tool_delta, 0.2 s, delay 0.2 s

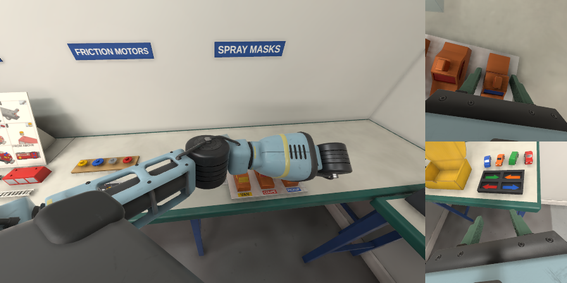R 560 368 -379, 67 67 33, 43 1 -90, 58. L 284 438 353, -5 85 53, 99 -1 11, 62. Base. Head 30 40. Camera 475, 0 64 77, 100 0 0

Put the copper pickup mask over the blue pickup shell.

R500500500500500500500 L508500487500500500501 B500500500 E499500
